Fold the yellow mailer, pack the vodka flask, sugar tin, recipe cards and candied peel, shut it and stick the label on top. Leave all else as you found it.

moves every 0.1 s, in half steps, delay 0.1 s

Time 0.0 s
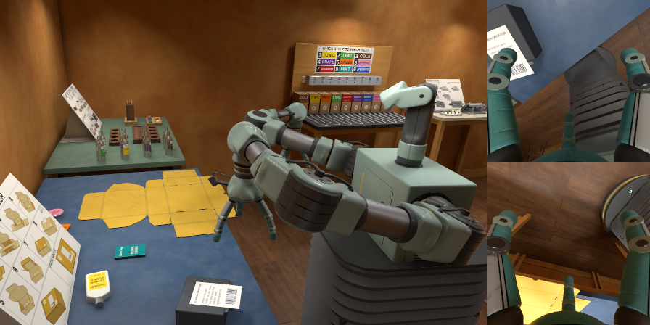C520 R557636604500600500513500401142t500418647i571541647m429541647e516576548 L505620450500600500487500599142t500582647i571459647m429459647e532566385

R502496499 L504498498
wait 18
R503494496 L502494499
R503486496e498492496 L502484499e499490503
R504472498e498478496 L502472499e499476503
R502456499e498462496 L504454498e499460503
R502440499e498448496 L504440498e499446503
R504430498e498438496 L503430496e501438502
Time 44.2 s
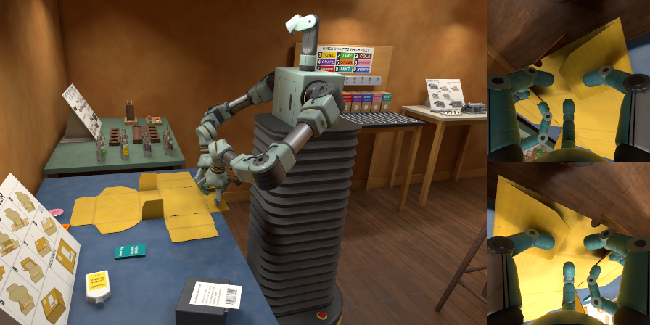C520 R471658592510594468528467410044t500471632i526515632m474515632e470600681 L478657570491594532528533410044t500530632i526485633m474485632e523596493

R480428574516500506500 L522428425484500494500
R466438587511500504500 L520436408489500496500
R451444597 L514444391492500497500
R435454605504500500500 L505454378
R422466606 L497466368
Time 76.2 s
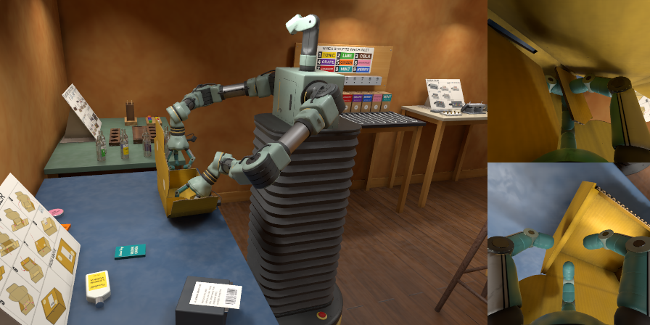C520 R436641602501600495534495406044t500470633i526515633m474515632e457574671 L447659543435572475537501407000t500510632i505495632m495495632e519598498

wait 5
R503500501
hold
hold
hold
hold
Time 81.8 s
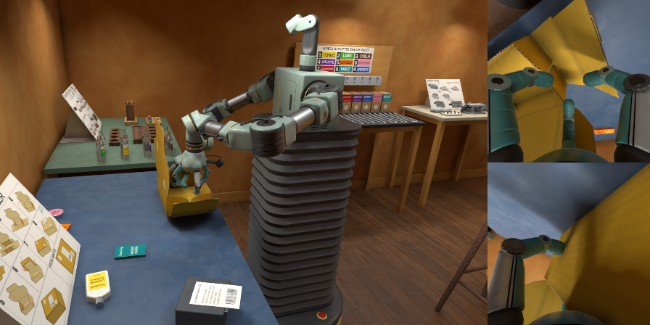C520 R425658599438575476536500407006t500486631i505507631m493508630e468598681 L463631527496600508535509407044t500530633i526485632m474485633e521568483

L553508361512500503500
L549526372511500504500
L539544401
L527556432
L516548464
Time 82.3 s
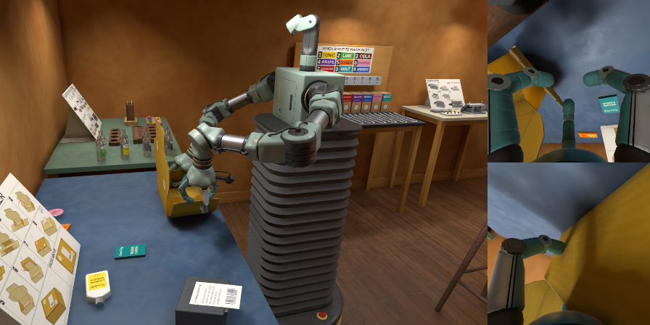C520 R425657599438575476536500407006t500486632i505507631m494507630e468598681 L472635503494599516534517408044t500530633i526485632m474485633e540570471

hold
Ri485480481m518486480
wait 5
Rt499519485i486480482 L499498503
hold
L497498504
hold
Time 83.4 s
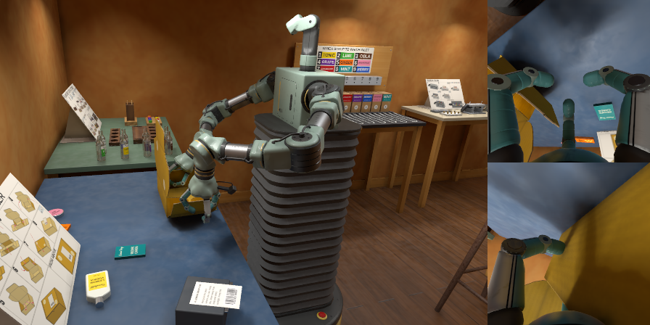C520 R425657599438575476536500407006t500486632i505507631m494507630e468598681 L473640500494599516534517408044t500530633i526485632m474485633e543573470

hold
hold
Rt499519484i487479482 L498526514
L491548533
L477540573
L463514607
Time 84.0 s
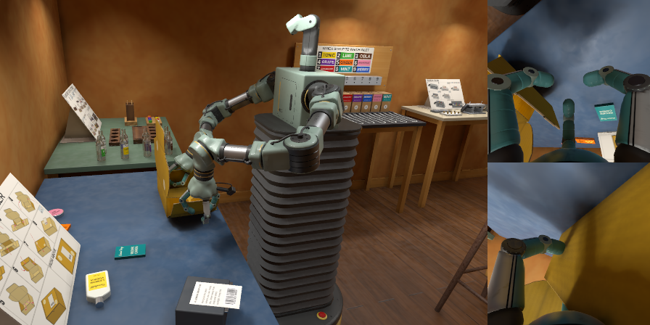C520 R425657599438575476536500407006t500486632i505507631m494507630e468598681 L472642501494599516534517408044t500530633i526485632m474485633e542575471

Rt499519484i488479483 L454492626501498502500
L453488629
L457492623
L460496615500500500500
L465496599
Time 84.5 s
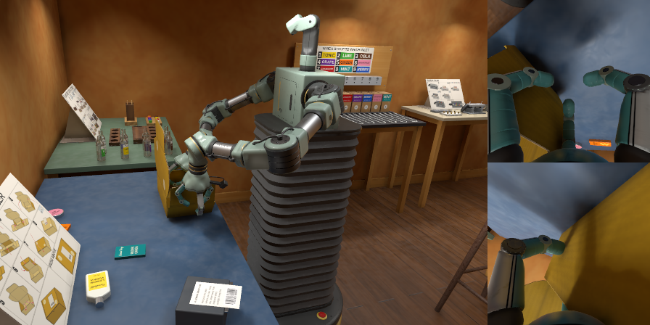C520 R425657599438575476536500407005t500486631i505507631m494507630e468598681 L465644522494598516535517408044t500530633i526485632m474485633e530578479

L472498580i500500501
Rt499519484i489478484 L481498553
hold
hold
hold
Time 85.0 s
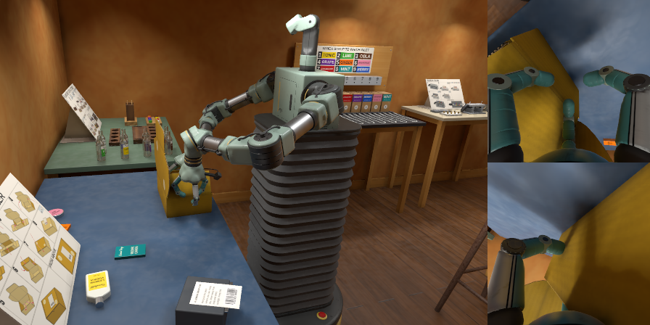C520 R425657599438575476536500407005t500486631i505507631m494507630e468598681 L459644536494599516535517408044t500530633i526485633m474485633e520578486

hold
L497498512
L493498523
Rt499519483 L489498532
Rt499519483i490477485 L487498537
L486502540i500499500
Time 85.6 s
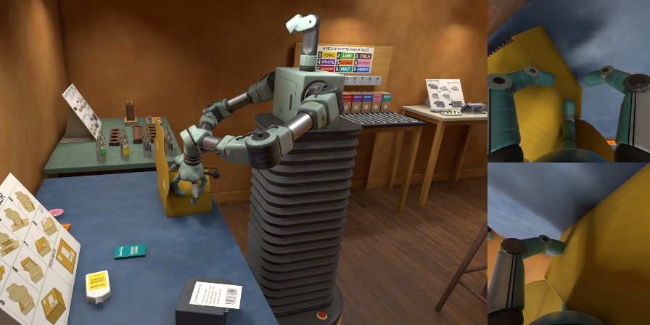C520 R425657599438575476536500407005t500486631i505507631m494507630e468598681 L459644539494599516535517408043t500530633i526486633m474486632e518579488

L485506543497500499500i500497500
Rt500519486i481485478 L486514545492500497500i501495500m500496501
L489524545487500495500i502494501m499495502
R503510496 L491534542486500494500i502491503m499491504
L493548537485500492500t500502500i504488505m497488505
